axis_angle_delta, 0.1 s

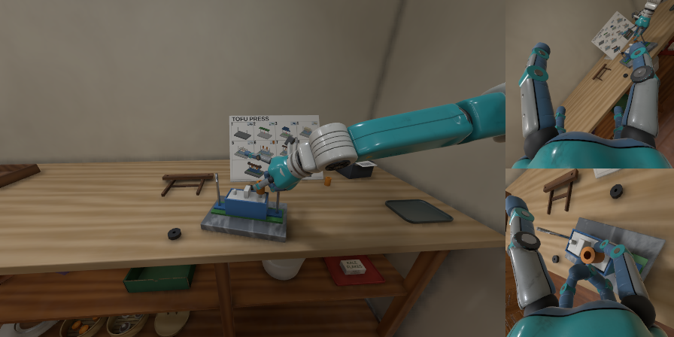R 490 -281 131, 74 21 -64, -62 -19 -77, 62, tips 0 -93 112, 18 0 125, 0 -17 79, -16 0 125. L 343 319 389, 59 -80 -7, -80 -59 5, 126, tips 0 73 123, 73 0 123, 0 -73 123, -73 0 123. Base. Head -31 24. Camera 155 -48 361, 78 -47 -41, -52 -85 0

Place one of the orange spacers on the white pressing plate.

right position: 0.0 0.0 -0.8; gripper: 6.2; thumb: 0.0 0.0 0.0; index: -0.6 0.0 -0.2; middle: 0.0 0.0 0.1; ring: 0.5 0.0 -0.2
left position: 0.0 0.0 0.0
base: 0.0 0.0 0.0
